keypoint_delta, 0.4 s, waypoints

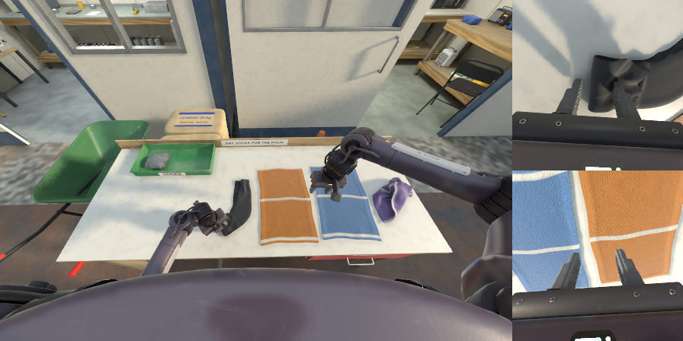R 254 608 334, 0 100 9, -100 -1 4, 50. L -166 793 246, 12 99 9, 76 -15 63, 43. Base. Head 0 54. Camera 1638, 0 81 58, 100 0 0

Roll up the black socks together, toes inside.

R500500500 L501508501500499500500500500 B500500500
